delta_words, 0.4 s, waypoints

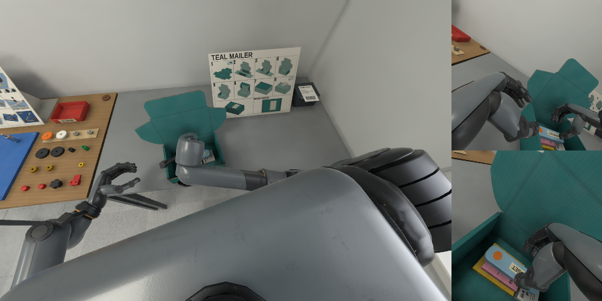R -149 569 285, 0 100 0, -32 0 95, 42, tips 16 18 124, 26 76 125, 6 77 125, -15 77 121. L -322 503 166, 83 28 48, 50 -1 -87, 39, tips 17 -19 123, 26 -75 125, 6 -75 125, -15 -75 121. Base. Head -20 63. Camera 1458, 0 89 45, 100 0 0

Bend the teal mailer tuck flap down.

R right 48 up 26 away 6 tipnear 8 ccw 25 close 8t501505499i500496499m500497499r500497500 L right 2 up 9 away 9 cw 1 tipleft 1 open 1t500501500i500500500m500500500r500500500 B500500500
